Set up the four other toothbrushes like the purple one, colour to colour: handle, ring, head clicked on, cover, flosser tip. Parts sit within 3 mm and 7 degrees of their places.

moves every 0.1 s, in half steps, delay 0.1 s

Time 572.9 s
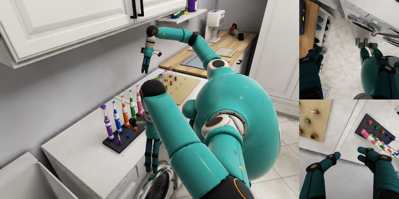C534 R481625520474596492496491401042t500470646i512529647m488529647e565590550 L494626355501600499526500596126t500575645i512426647m488426647e523584288

R540538594506480523500
R540536597506480523500
R538534598506480523500
R538532598505480522500
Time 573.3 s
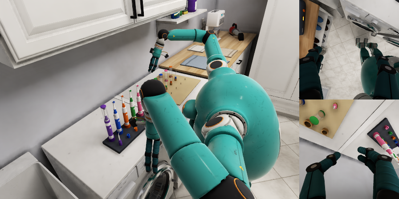C534 R490633540459591490513495401042t500470646i512529647m488529647e589589550 L494626355501600499526500596126t500575645i512426647m488426647e523584288

R539532599504482520500
R540534597503486516500
R540538597502490512500
R539544592502494506500
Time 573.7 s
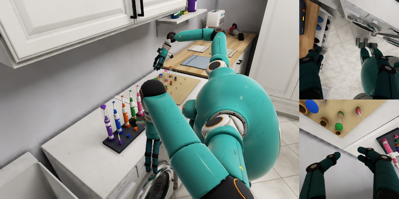C534 R499641564447583484527499404042t500470646i512529647m488529647e601586547 L494626355501600499526500596126t500575645i512426647m488426647e523584288

R536550586503496503500
R529556574
R525558560
R517554537502500499500
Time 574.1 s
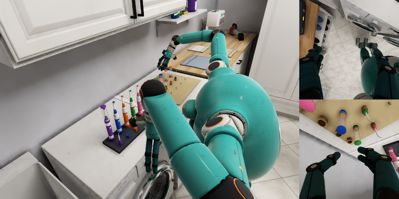C534 R505651580445581482530499404042t500470646i512529647m488529647e598588548 L494626355501600499526500596126t500575645i512426647m488426647e523584288

R508544517
R501528504
R501514502
R500506500
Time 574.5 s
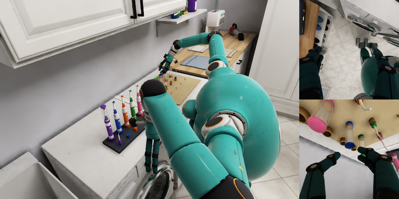C534 R507661586445582482530500405042t500470646i512529647m488529647e595591550 L494626355501600499526500596126t500575645i512426647m488426647e523584288

R500504500
R499504498
hold
hold
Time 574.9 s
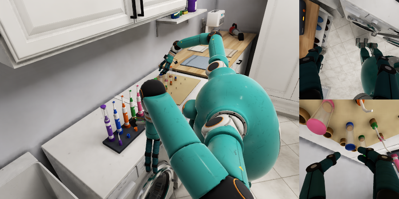C534 R507662586445582483530500404042t500470646i512529647m488529647e595591550 L494626355501600499526500596126t500575645i512426647m488426647e523584288

hold
R500510500
R500524500
R500538500
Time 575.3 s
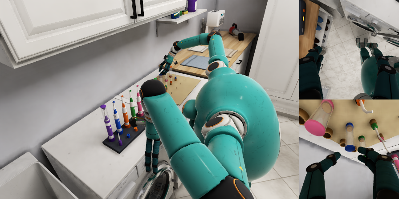C534 R507664585445582483530500405042t500470646i512529647m488529647e595592550 L494626355501600499526500596126t500575645i512426647m488426647e523584288

R500544500
R501532502
R500518500
R500510500
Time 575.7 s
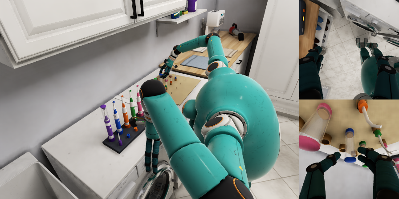C534 R507672585445582482530499405042t500470646i512529647m488529647e593594551 L494626355501600499526500596126t500575645i512426647m488426647e523584288

R500506500
hold
R500502500
hold
hold
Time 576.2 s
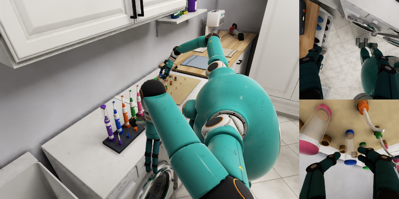C534 R507673585445582482530500404042t500470646i512529647m488529647e593594551 L494626355501600499526500596126t500575645i512426647m488426647e523584288

hold
Rt500505500i500495500m500495500
hold
Rt500505500i500495500m500494500
Rt500505500i500495500m500494500
Rt500505500i500495500m500495500
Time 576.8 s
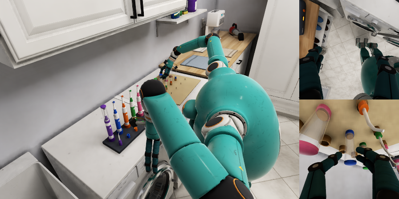C534 R507673585445582482530499404032t500475646i512524647m488524647e593594551 L494626355501600499526500596126t500575645i512426647m488426647e523584288

Rt500505500i500495500m500494500
Rt500505500i500495500m500494500
Rt500501500i500495500m500499500
Rt500502499i500499499m500498499
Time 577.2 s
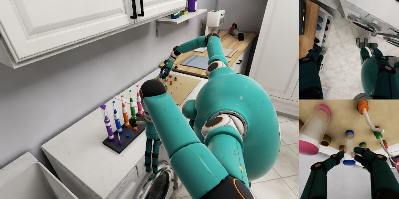C534 R507673585445582482530499404023t500479646i512519647m488519647e593594551 L494626355501600499526500596126t500575645i512426647m488426647e523584288

Rt500506498i500497499m500496498
Rt500509497i500496498m500493498
Rm500494498
R500496500
